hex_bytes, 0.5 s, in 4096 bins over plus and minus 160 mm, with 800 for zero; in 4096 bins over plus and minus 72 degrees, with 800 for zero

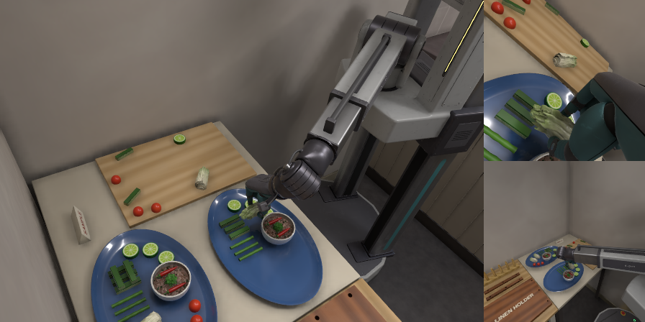R 110 787 631, 1 100 -2, -58 2 82, 10, tips 15 26 122, 15 69 123, 7 32 70, -8 29 64, -17 31 56. Base. Camera 879, 7 70 72, 100 -9 0

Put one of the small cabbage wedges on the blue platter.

9302648598027F1691FFF800800800800800800800800800800800800800800800800800800
